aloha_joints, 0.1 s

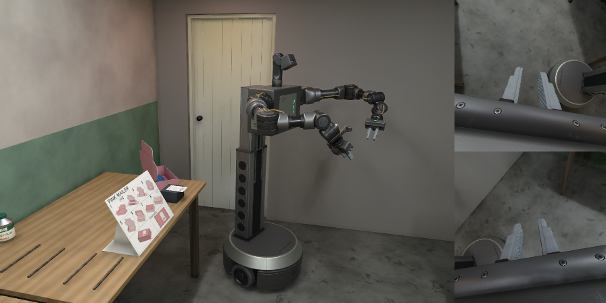R joints 85 53 -82 99 -51 16 71, 592 -220 326, 25 68 -68, 94 -35 0, 26. L joints 98 52 -100 91 -53 34 53, 570 261 325, 4 -67 -74, -100 -6 0, 26. Torso joints 744. Base. Camera 1095 -1852 816, -58 76 -28, 79 61 1
[1.713, 0.911, -1.749, 1.590, -0.932, 0.591, 0.932, 0.24, 1.476, 0.932, -1.426, 1.728, -0.886, 0.272, 1.242, 0.24, 0.744, 0.000, 0.000, 0.000]

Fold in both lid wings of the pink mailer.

[1.713, 0.910, -1.749, 1.587, -0.933, 0.593, 0.931, 0.24, 1.476, 0.931, -1.426, 1.727, -0.886, 0.273, 1.241, 0.24, 0.744, -0.002, 0.000, 0.004]
